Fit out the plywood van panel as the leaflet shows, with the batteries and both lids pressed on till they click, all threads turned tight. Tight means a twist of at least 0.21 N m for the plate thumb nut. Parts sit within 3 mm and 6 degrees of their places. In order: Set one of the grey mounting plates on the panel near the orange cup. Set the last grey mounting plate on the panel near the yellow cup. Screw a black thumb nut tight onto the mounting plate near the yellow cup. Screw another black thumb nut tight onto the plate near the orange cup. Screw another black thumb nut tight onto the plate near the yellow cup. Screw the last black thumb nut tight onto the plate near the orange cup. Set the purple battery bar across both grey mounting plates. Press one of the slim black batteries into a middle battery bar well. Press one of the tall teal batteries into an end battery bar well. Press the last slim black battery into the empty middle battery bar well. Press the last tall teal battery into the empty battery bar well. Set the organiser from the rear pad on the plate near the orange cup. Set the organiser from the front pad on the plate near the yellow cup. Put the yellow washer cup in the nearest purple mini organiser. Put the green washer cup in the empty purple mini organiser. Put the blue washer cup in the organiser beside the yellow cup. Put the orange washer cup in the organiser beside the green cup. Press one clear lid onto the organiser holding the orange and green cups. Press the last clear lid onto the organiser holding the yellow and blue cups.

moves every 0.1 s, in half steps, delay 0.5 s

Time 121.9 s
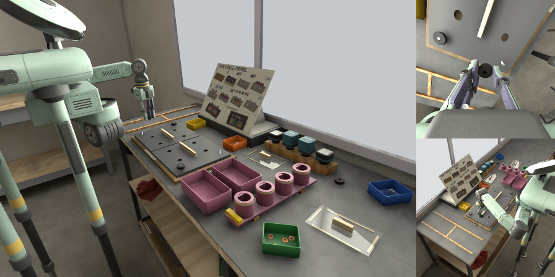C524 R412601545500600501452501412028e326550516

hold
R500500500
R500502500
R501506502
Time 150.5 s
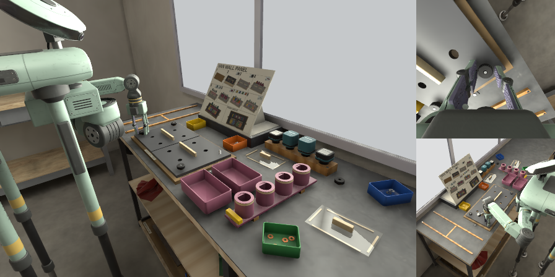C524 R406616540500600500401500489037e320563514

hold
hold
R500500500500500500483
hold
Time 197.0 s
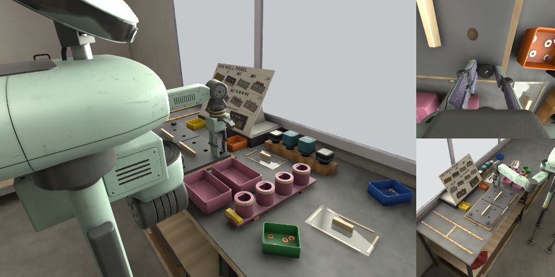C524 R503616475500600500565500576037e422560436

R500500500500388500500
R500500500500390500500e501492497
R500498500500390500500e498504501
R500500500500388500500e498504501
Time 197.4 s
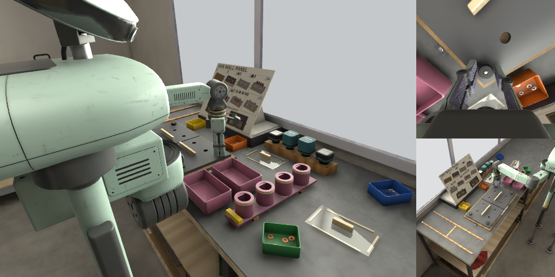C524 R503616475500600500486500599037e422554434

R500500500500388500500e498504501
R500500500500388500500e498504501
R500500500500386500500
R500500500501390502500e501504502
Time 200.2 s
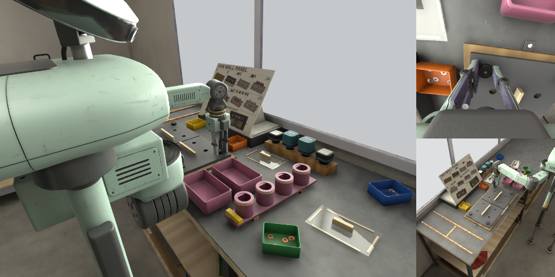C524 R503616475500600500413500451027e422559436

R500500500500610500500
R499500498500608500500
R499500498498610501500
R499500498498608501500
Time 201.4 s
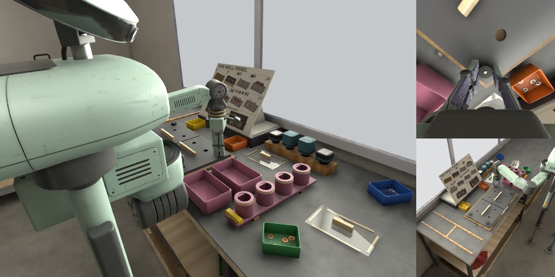C524 R503616475500600500539500592027e422570439

R497500499501584502500
R498500501500568500500
R498500501500562500500e499494498
R498500501500560500500e498476494
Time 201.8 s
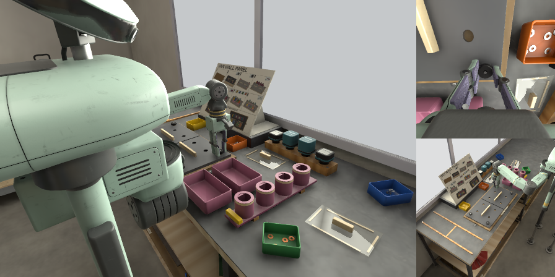C524 R503616475500600500594500535027e422569438

R498500501500562500500
R498500501500552500500
R498500501500528500500
hold
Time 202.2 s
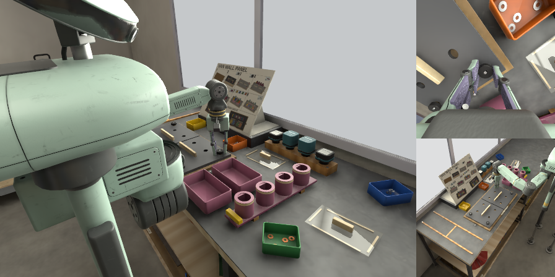C524 R503616475500600500598500479027e422571439

hold
R498500501500502500513
hold
hold
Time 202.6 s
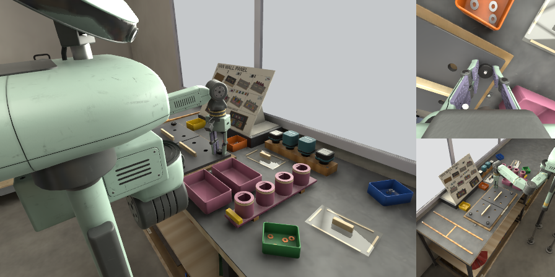C524 R503616475500600500585500447027e422569438

hold
hold
hold
R501464497500496500526
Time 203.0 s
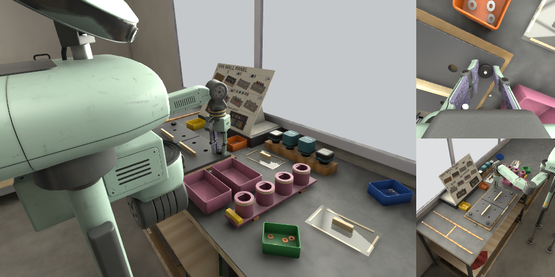C524 R503616475500600500584500446037e421569438

R503430492500488500500
R508430479500468500500
R513448468500448500500
R515466463501440502500
R515476463500438500500e503458488
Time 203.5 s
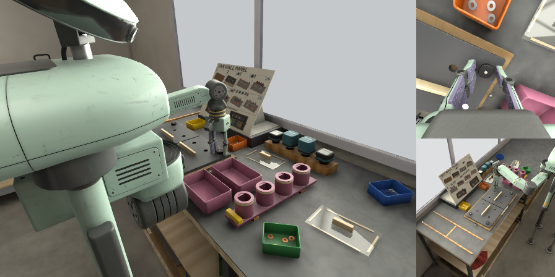C524 R503614475500600500585500447041e422568438

R516484461500436500500
R514488461498438501500
R515490463497438499500
R515492463499438498500
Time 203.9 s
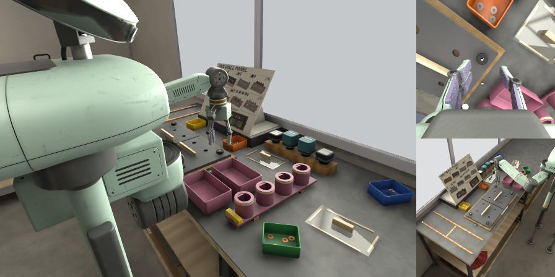C524 R505602470500600500596500472067e423559437

R514494461500438500500
R514494461500438500500e506492499
R514494461500436500500e504504505
R515496463499436498500e508512509
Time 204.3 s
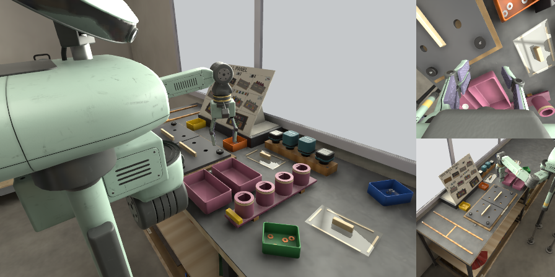C524 R508599461499600500598501519066e424551434

R517496462499438498500e508498503
R517496462500438500500e511496504
R514496461500436500500e511498504
R514496461498436501500e510506509
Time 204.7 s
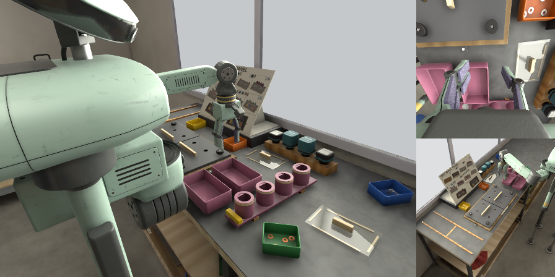C524 R512597453500600500579500562066e425548433

R514496461498438501500e514502507
R517498462500438500500e512490502
R515498463500438500500e513498505
R514500461499438498500e513498505
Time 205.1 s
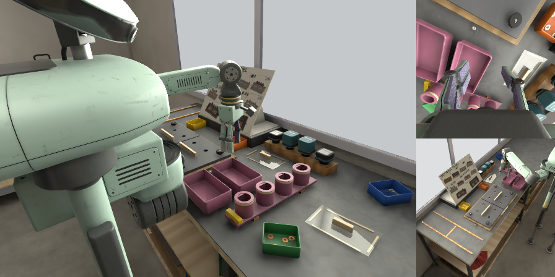C524 R516596444500600501536499593066e427548434

R514502461499438498500e515504509
R515502463500438500500e518498507
R515502463498436501500e522504510
R515502463500438500500e520498507
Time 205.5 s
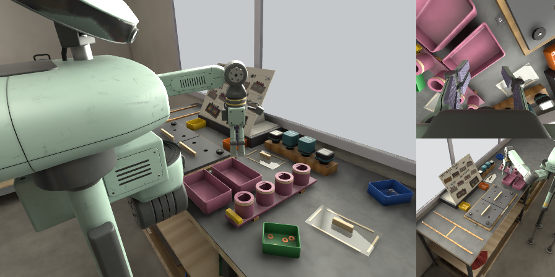C524 R519595436500600500495500600066e430547435

R515502463500438500500e521502508
R514502461500436500500e522496506
R514502461500438500500e524500509
R516502461500438500500e528508514
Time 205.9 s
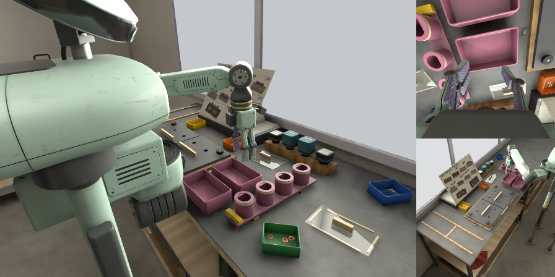C524 R522596428500600500450500587066e434547437

R516502461499438498500e528504510
R515502463497436499500e527500506
R514500461498436501500e532500508
R516502461500436500500e535506511
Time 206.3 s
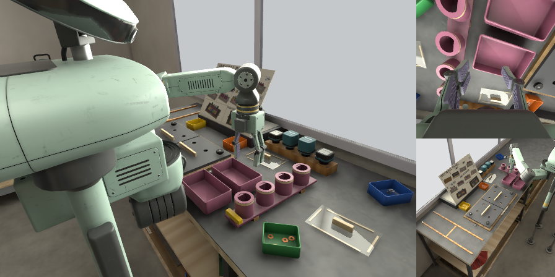C524 R525596420500600501416499554066e438547439

R515502463500438500500e530496504
R515502463500438500500e531498506
R515502463500440500500e528486499
R514502466500446500500e519470490
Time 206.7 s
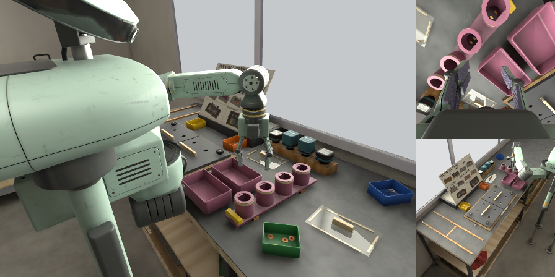C524 R529597411500600500400500510066e445547441

R507500480500466500500
hold
hold
hold
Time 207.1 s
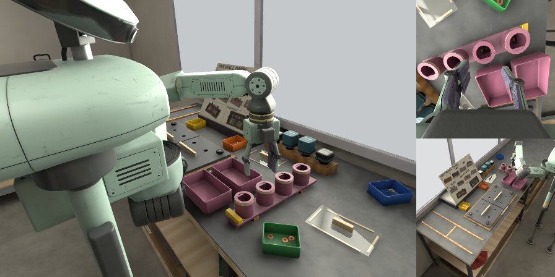C524 R532597403500600500407500463066e452545441

hold
R502524499
R504548498
R503554497
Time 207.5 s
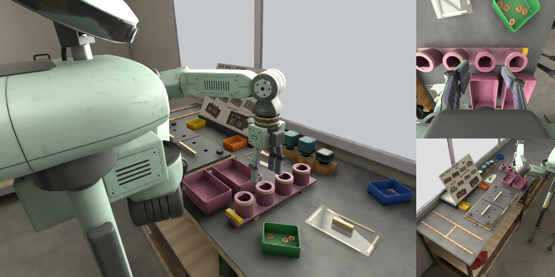C524 R533597399500600501417500445066e453542440

R499552498
R500548500
R500540500
R500522500
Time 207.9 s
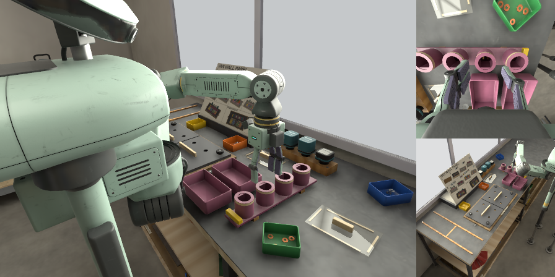C524 R534602399500600500416500445066e454543441

hold
R500500500
R500500500499500498474
hold
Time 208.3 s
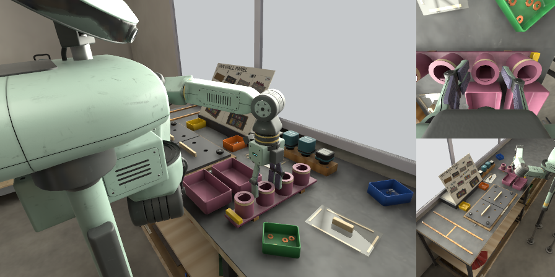C524 R534612399499600500416500445066e455546442

R500500500500500500500
hold
hold
hold
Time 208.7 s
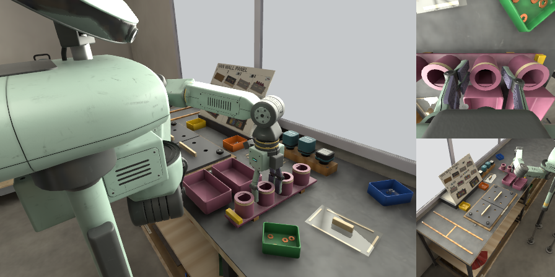C524 R534614399500600500416500445066e455547442

hold
hold
hold
hold
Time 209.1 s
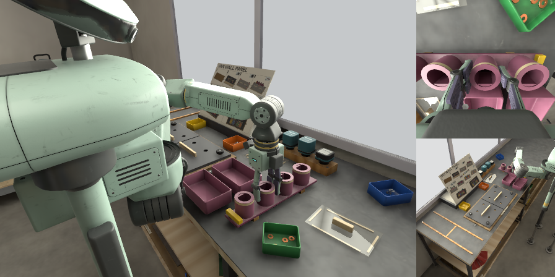C524 R534614399500600500416500445052e455547442

R500468500e497496499
R499432503
R493404514500504500500
R485394530500510500500
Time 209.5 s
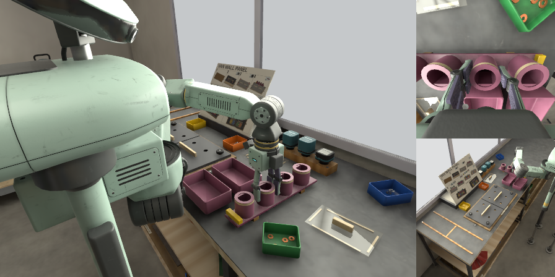C524 R534614399500600500416500445052e455547442

R469414559500520500500e451514497
R454444585502530499500
R442472603502536499500
R438490609502538499500e420538491
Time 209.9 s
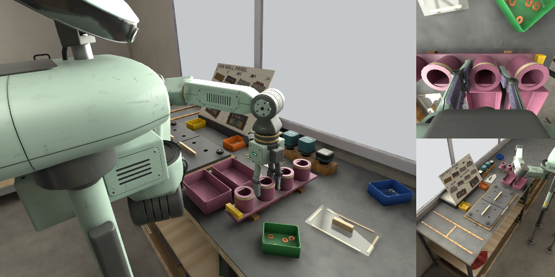C524 R534604400500600500416500446052e452544441

R441500610500538500500e417508473
R438500614502540499500e423502468
R437498612502540499500e436500468
R439498611502538499500e447494468
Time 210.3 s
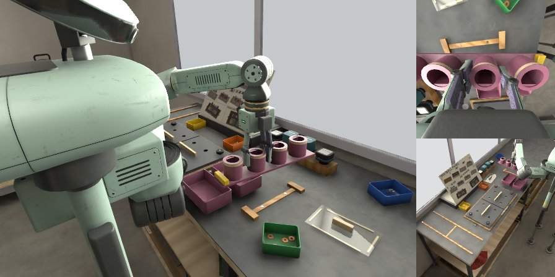C524 R526588414500600500408500462052e440551441

R440498608502538499500e459500476
R439500611504538500500e470498480
R438500614504538498500e478496483
R438500614502538499500e487508495
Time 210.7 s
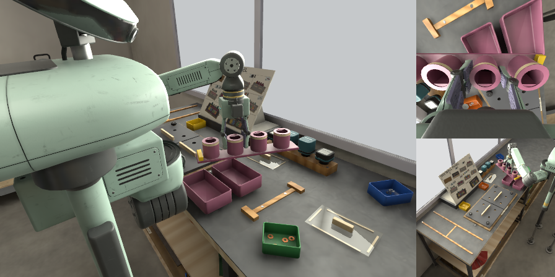C524 R512588438500600499400500491052e424553435

R439502611502540499500e497500497
R441504610502538499500e502496499
R441502610504538498500e511506511
R441504610502538499500
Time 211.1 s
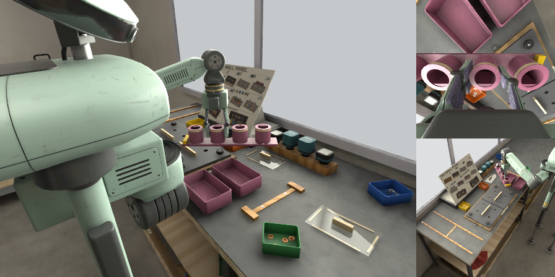C524 R498588461500600499402500521052e417553431

R441506610503538501500
R439506611503538501500
R442512608502538499500
R444522602502536499500
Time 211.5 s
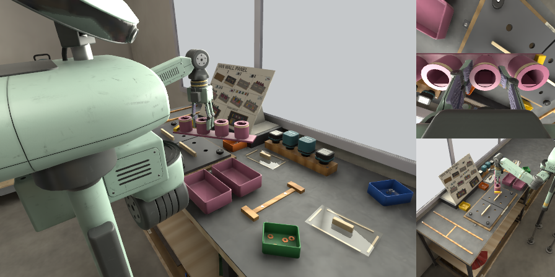C524 R484589486500600499413501549052e418554432

R458542579503526501500
R474556550503516501500
R488556527503510501500
R496546511
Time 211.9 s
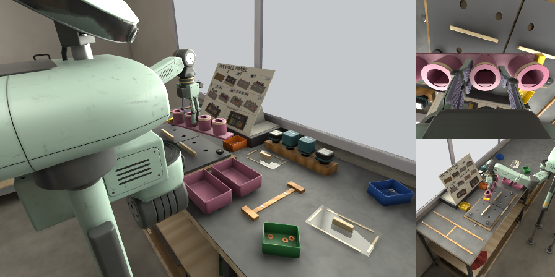C524 R471590509500600499431501572052e427557438

R500524500
R500506500
hold
R502498499
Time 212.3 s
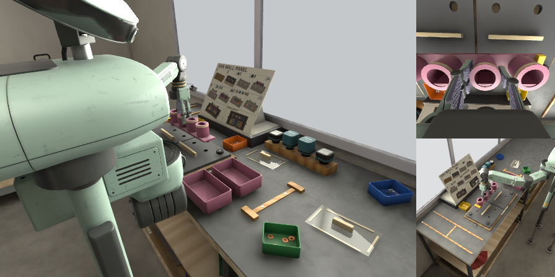C524 R462600524500600499445501583052e432563442

hold
R499500498
R497504499
R497508499
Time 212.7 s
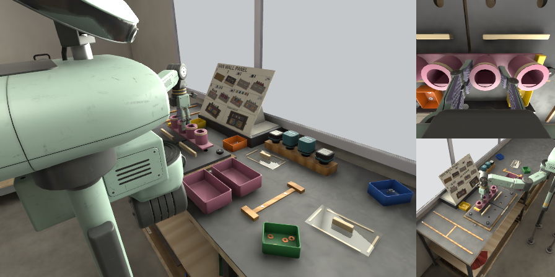C524 R462605524500600500445500584052e431564442

R500508500
R502508499
R502508499
R499508498
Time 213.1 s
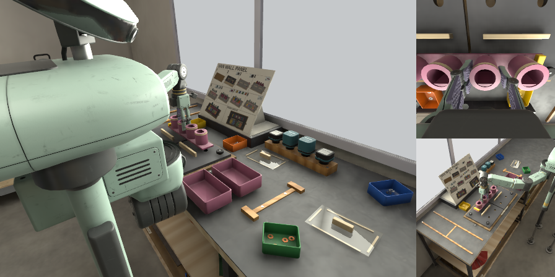C524 R462606524500600500445500584052e431565442

R499508498
R500506500
R500506500
hold
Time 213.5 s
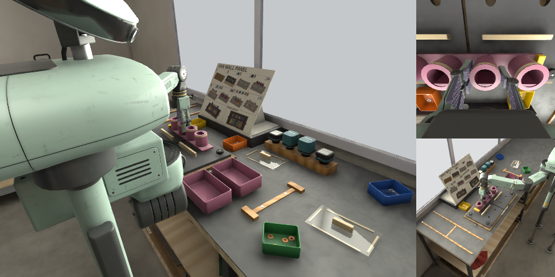C524 R462608524499600500445500584052e430566442

hold
R500498500
hold
hold
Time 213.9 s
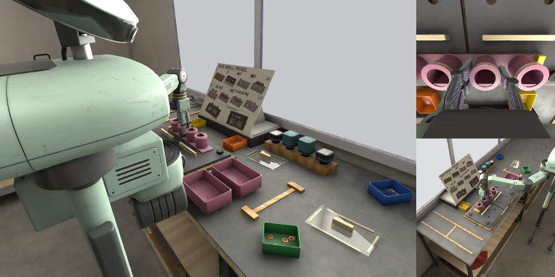C524 R462610524500600500445500584052e430567442

R500498500499500498500
R500500500500500500511
hold
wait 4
R500472500
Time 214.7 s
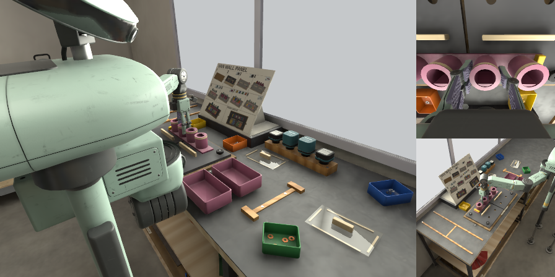C524 R462610524500600500445500584058e430567442

R504440498500502500511
R518416492500508500500
R537414484500516500500
R569432468500532500500
R592462452500544500500
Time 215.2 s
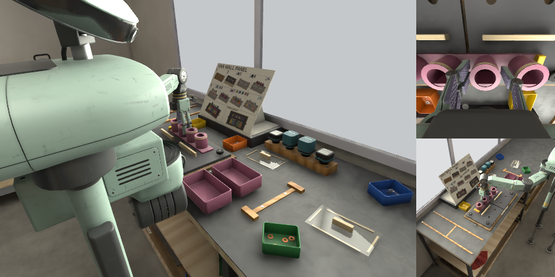C524 R462608524500600500445500584063e430566442

R605480440500550500500
R604488434500552500500
R606492428500552500500
R602492428498550501500
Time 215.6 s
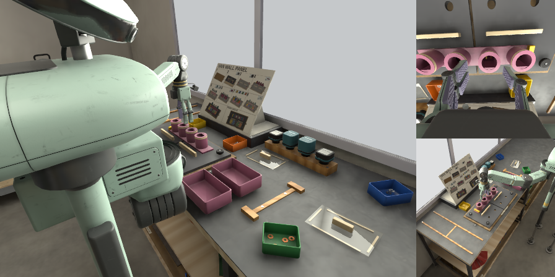C524 R468592522500600500453500589074e436557442

R603494430497550499500e530484504
R604496434497552499500e538478503
R607500441499552498500
R613504449499552498500
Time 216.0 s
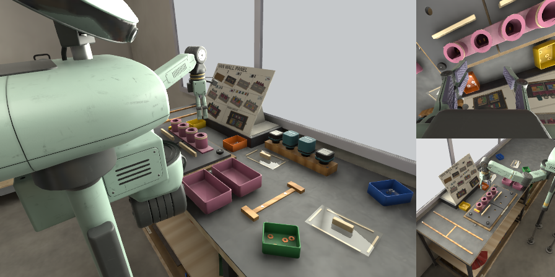C524 R491588509500600501490499599074e437555442

R616510461500552500500
R619516473500552500500
R618524491499548498500
R613532506499544498500
